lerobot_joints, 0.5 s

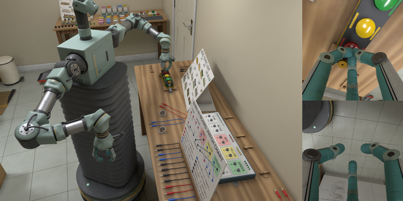R joints 15 75 -30 131 106 -111 157, 301 -384 108, -2 -2 -100, 29 -96 2, 35, tips 0 -25 147, 22 13 147, -22 13 147. L joints 78 97 -105 105 -116 75 -103, 273 575 90, 1 0 -100, -1 -100 0, 0, tips 0 5 146, 6 -3 146, -4 -4 146. Torso joints 432. Base. Camera 838 -1031 1016, -33 74 -58, 93 37 -4
{"right_j1.pos": 15.5, "right_j2.pos": 74.5, "right_j3.pos": -29.8, "right_j4.pos": 131.4, "right_j5.pos": 105.8, "right_j6.pos": -111.3, "right_j7.pos": 156.9, "right_grip.pos": 25, "right_thumb_x.pos": 0.0, "right_thumb_y.pos": -25.4, "right_thumb_z.pos": 147.0, "right_index_x.pos": 21.8, "right_index_y.pos": 13.4, "right_index_z.pos": 146.8, "right_middle_x.pos": -22.3, "right_middle_y.pos": 13.1, "right_middle_z.pos": 146.9, "left_j1.pos": 77.6, "left_j2.pos": 97.2, "left_j3.pos": -104.5, "left_j4.pos": 104.6, "left_j5.pos": -116.3, "left_j6.pos": 74.6, "left_j7.pos": -102.7, "left_grip.pos": 0, "left_thumb_x.pos": 0.0, "left_thumb_y.pos": 4.9, "left_thumb_z.pos": 145.7, "left_index_x.pos": 5.6, "left_index_y.pos": -3.1, "left_index_z.pos": 145.8, "left_middle_x.pos": -4.1, "left_middle_y.pos": -3.7, "left_middle_z.pos": 146.1, "t1.pos": 431.9, "forward.pos": 0.0, "left.pos": 0.0, "turn_left.pos": 0.0}

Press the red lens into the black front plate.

{"right_j1.pos": 16.8, "right_j2.pos": 73.7, "right_j3.pos": -30.6, "right_j4.pos": 131.2, "right_j5.pos": 106.6, "right_j6.pos": -112.8, "right_j7.pos": 157.9, "right_grip.pos": 25, "right_thumb_x.pos": 0.0, "right_thumb_y.pos": -25.4, "right_thumb_z.pos": 147.0, "right_index_x.pos": 22.0, "right_index_y.pos": 13.3, "right_index_z.pos": 147.0, "right_middle_x.pos": -22.3, "right_middle_y.pos": 13.2, "right_middle_z.pos": 147.0, "left_j1.pos": 75.4, "left_j2.pos": 94.7, "left_j3.pos": -108.2, "left_j4.pos": 100.7, "left_j5.pos": -113.6, "left_j6.pos": 67.5, "left_j7.pos": -101.6, "left_grip.pos": 33, "left_thumb_x.pos": 0.0, "left_thumb_y.pos": -25.7, "left_thumb_z.pos": 121.8, "left_index_x.pos": -31.2, "left_index_y.pos": 17.3, "left_index_z.pos": 107.7, "left_middle_x.pos": 33.1, "left_middle_y.pos": 18.9, "left_middle_z.pos": 107.4, "t1.pos": 431.6, "forward.pos": -0.1, "left.pos": 0.0, "turn_left.pos": 0.0}
